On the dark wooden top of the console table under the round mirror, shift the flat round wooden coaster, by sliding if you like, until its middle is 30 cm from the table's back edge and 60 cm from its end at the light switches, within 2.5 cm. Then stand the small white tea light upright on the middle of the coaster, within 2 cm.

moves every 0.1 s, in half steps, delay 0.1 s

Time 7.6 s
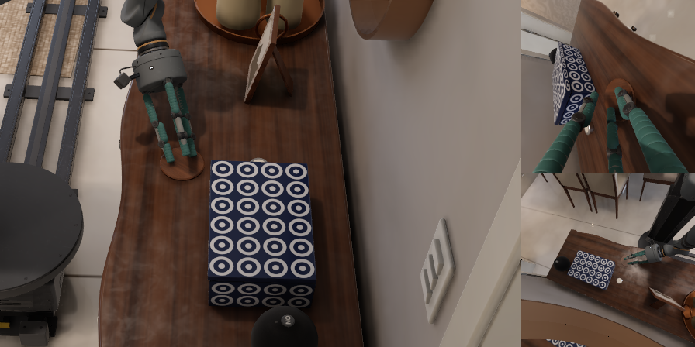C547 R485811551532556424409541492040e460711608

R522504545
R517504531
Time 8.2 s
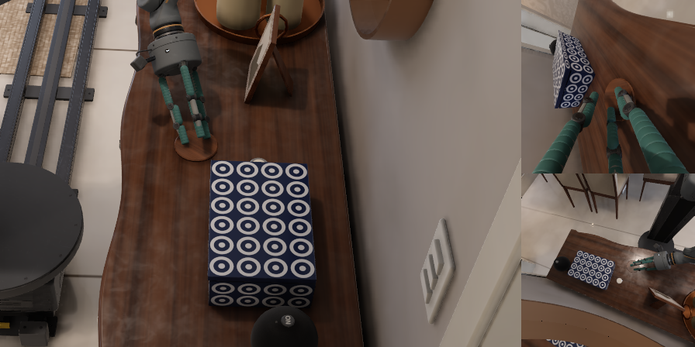C547 R490811563532556424409541492040e464711620

hold
R508490499501500498524
R522478493501496498500
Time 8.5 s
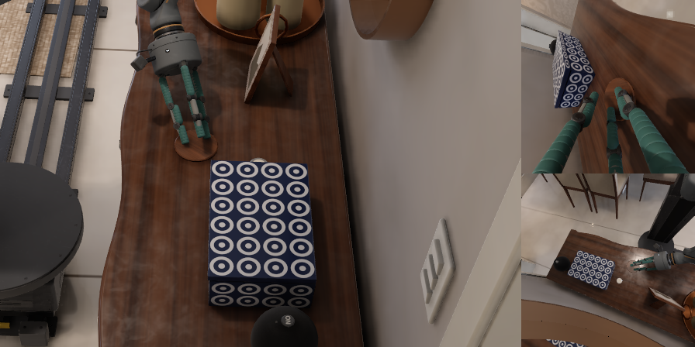C547 R491810563532557424409541492040e464710620

R550470481500486500500
R572474470498476499500
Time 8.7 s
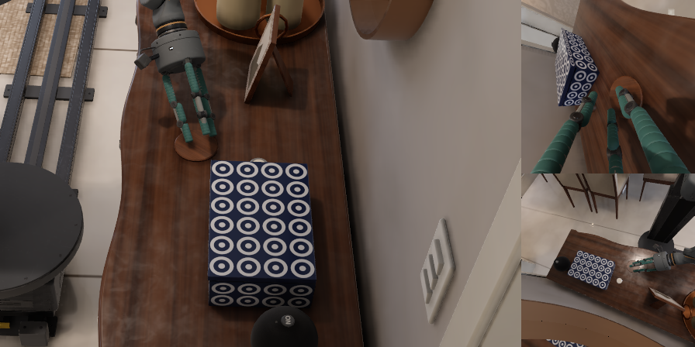C547 R494808562534556425409541490048e464708620

R587488463497470498500
R587502466497470498500
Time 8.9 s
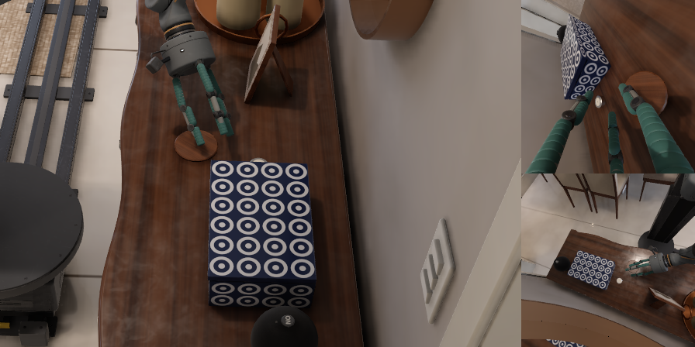C547 R503805558542555428411541480063e465706616

R571506471500476497500
R550504481500482497500
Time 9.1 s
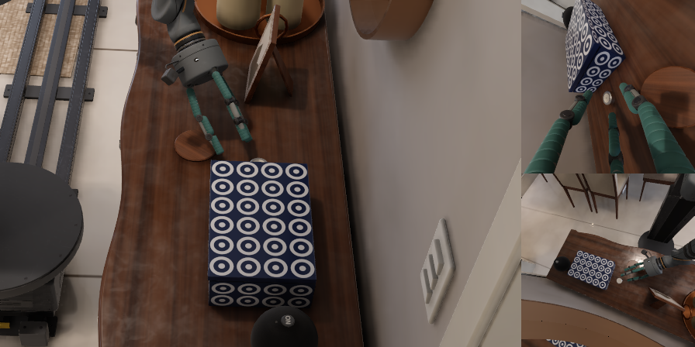C547 R512806554549554432414541471064e466708610

R526500491498488499500
hold
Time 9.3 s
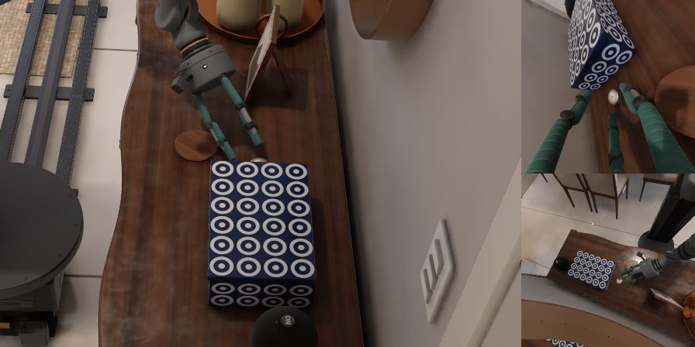C547 R517806552553553434416542466064e467709606

hold
R500502500
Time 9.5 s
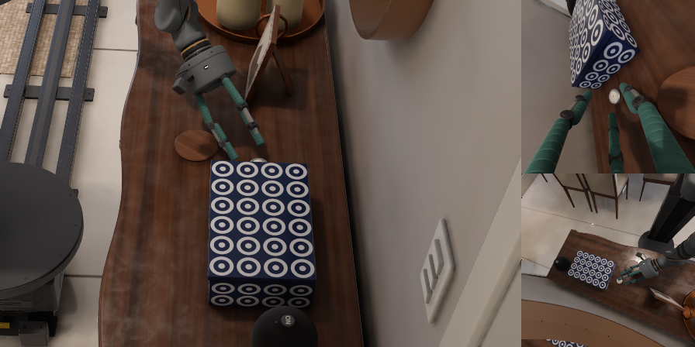C547 R517806552554553435416542465064e467709606

R502504497
R514510488
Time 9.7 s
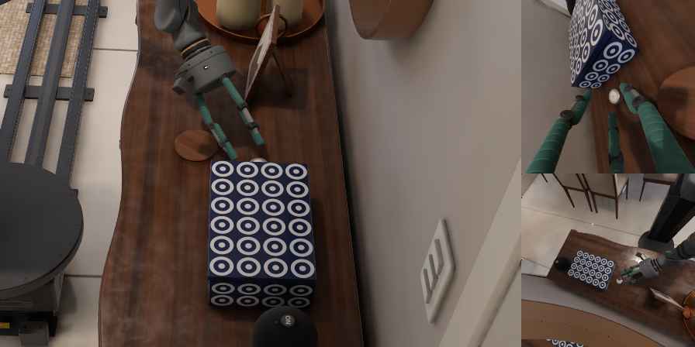C547 R517806552554553435416542465064e467709606

R525518478
R525520478
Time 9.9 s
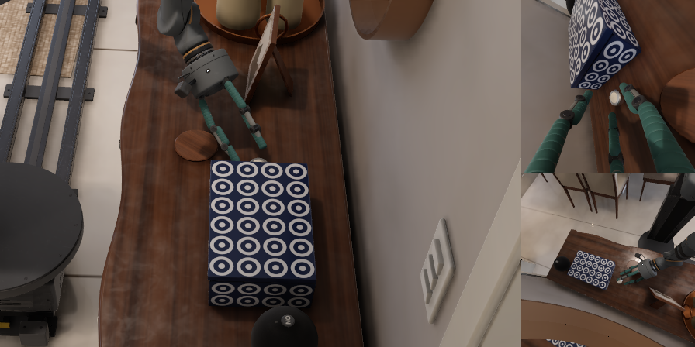C547 R520808550554553435416542465064e469712604

R518516481501500498492
R511512488
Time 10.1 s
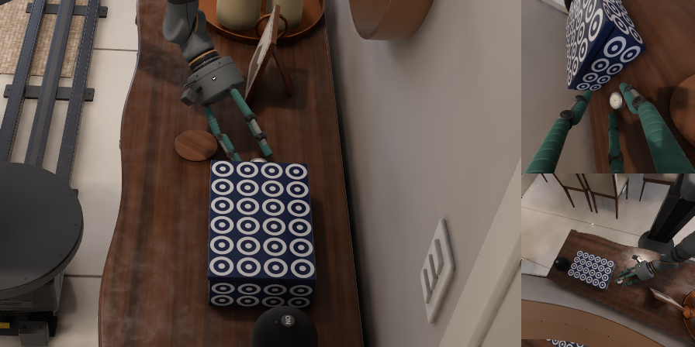C547 R521810548554553435416542465064e469713603

R505510493
hold
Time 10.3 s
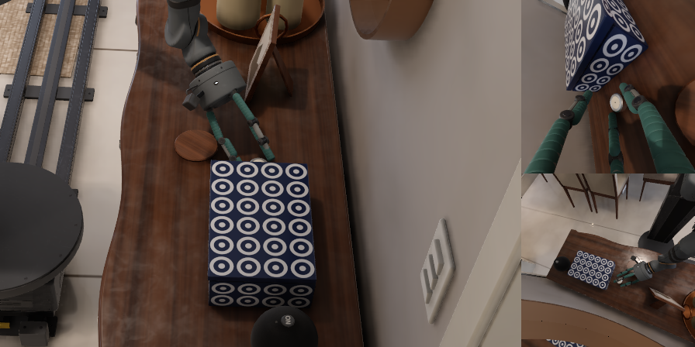C547 R522811547554553435417542465064e470715602

R501502498
hold
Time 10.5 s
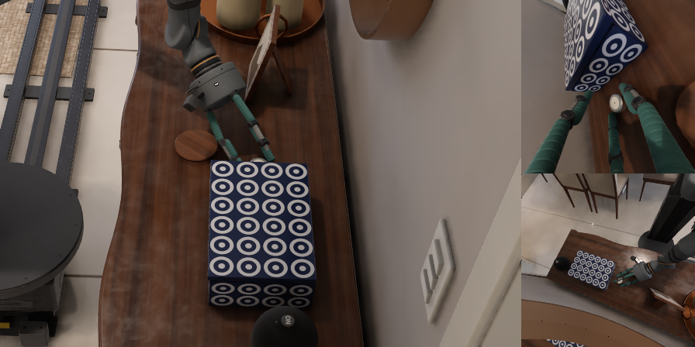C547 R523811546554553435417543465060e470715602

R500500500500500500484
hold
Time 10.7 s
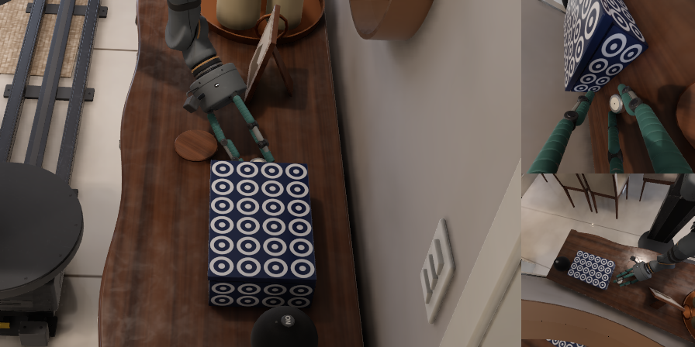C547 R523812546554553435417543465055e470715601

hold
hold
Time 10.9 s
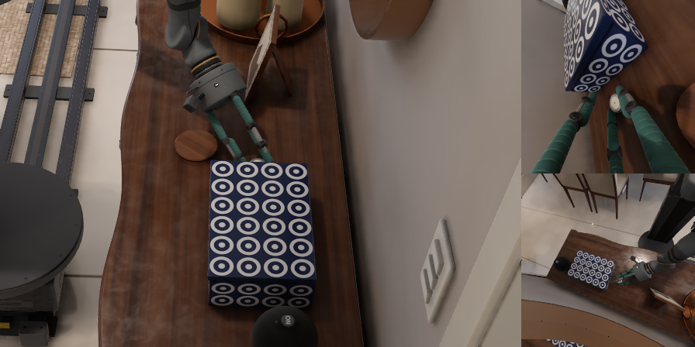C547 R523812546554553435417543465044e470715601

hold
hold
R500488500e494490508
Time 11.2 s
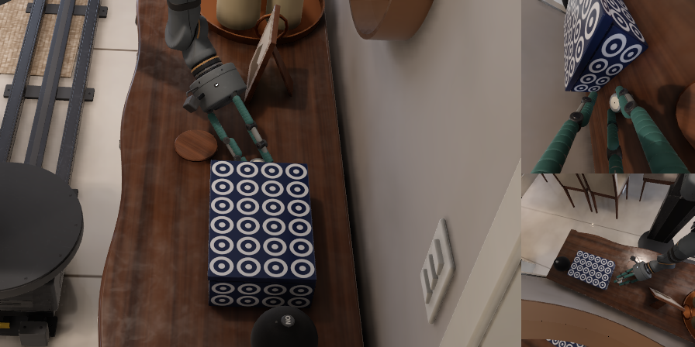C547 R523812546554553435417543465044e470715601

R497476500
R482466509
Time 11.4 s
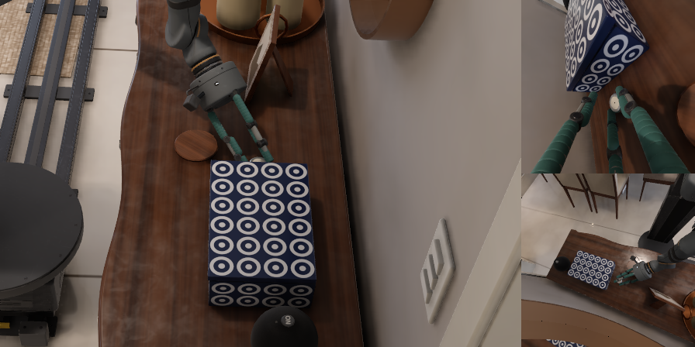C547 R523810546555553435417543465044e469715602

R468464514
R476476510
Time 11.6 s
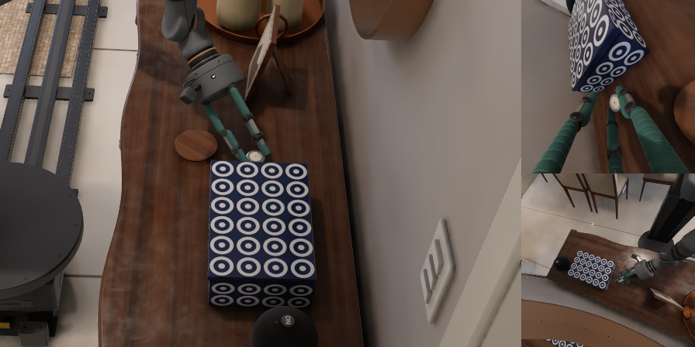C547 R520806548555553435417543465044e468711602

hold
hold
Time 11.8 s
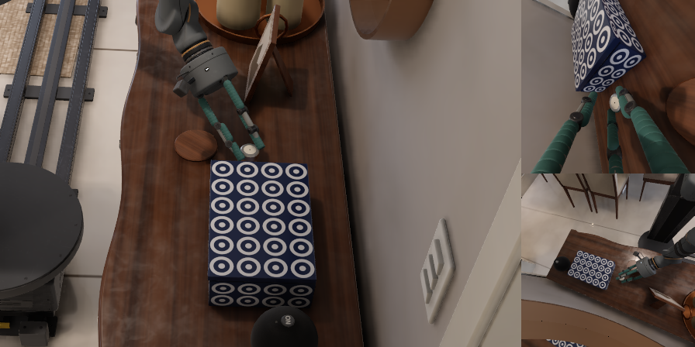C547 R518804549555553435417543465044e466707603

hold
R479498510
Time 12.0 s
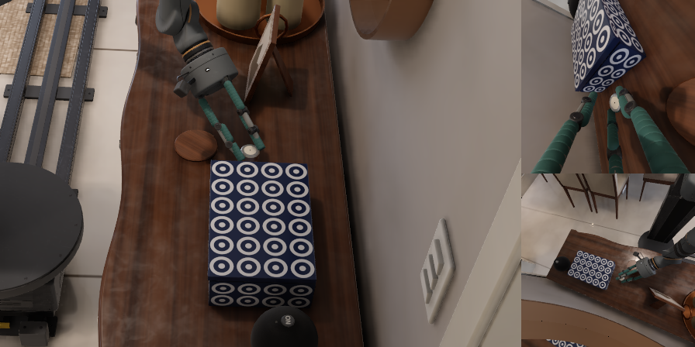C547 R518804548554553435417542465044e466707603

R455498520500502500500
R436498529500506500500
